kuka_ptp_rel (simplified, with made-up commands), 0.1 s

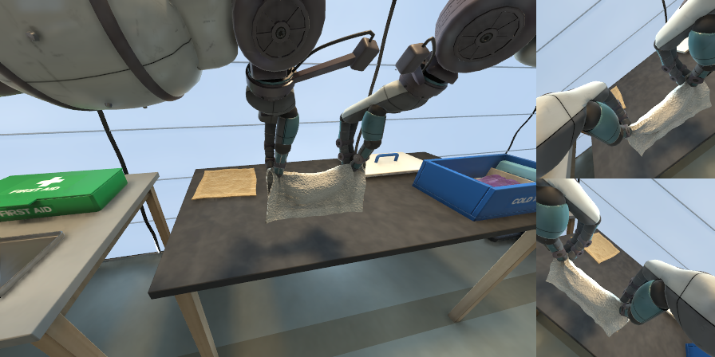R joints 18 112 44 128 94 -68 46, 605 -283 245, 0 -1 -100, 99 16 -1, 0, tips 22 51 152, 29 71 155, 6 69 153. L joints 148 23 -80 118 79 -95 86, 608 -107 248, 0 0 -100, -99 15 0, 0, tips 21 -51 152, 27 -69 154, 5 -67 153. Torso joints 253. Base. Head -11 29. Camera 275 -17 407, 86 -17 -48, -20 -98 0

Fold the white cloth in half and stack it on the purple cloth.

R: PTP_REL {A1 -0.10, A2 0.21, A3 0.02, A4 -0.05, A5 0.01, A6 0.09, A7 0.10}
L: PTP_REL {A1 -0.06, A2 0.14, A3 0.00, A4 0.02, A5 -0.02, A6 0.07, A7 -0.09}
SET_base({forward -1.0, left -11.6, turn_left 0.00})
